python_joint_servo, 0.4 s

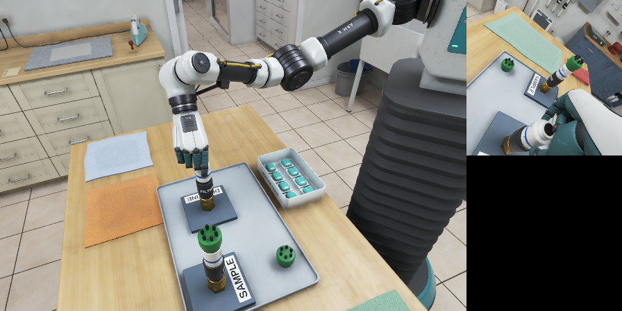R joints 50 39 56 59 -94 -60, 549 -488 174, 0 -1 -100, 70 71 -1, 25, tips 15 19 124, 15 74 125, 6 44 74, -10 41 66, -21 39 60. Torso joints 429. Base. Camera 970 -123 656, -65 -42 -64, -51 86 -5
arm.servo_j([0.880, 0.685, 0.978, 1.030, -1.642, -1.049])
arm.gripper.move(0.025)
arm.move_thumb(0.015, 0.019, 0.124)
arm.move_index(0.015, 0.074, 0.125)
arm.move_middle(0.006, 0.044, 0.074)
arm.move_ring(-0.010, 0.041, 0.066)
arm.move_little(-0.021, 0.039, 0.060)
torso.move(0.429)
base.move(0.000, 0.000, 0.000)

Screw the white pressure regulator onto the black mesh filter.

arm.servo_j([0.927, 0.674, 0.911, 1.018, -1.673, -1.126])
arm.move_index(0.015, 0.073, 0.125)
arm.move_little(-0.021, 0.039, 0.059)
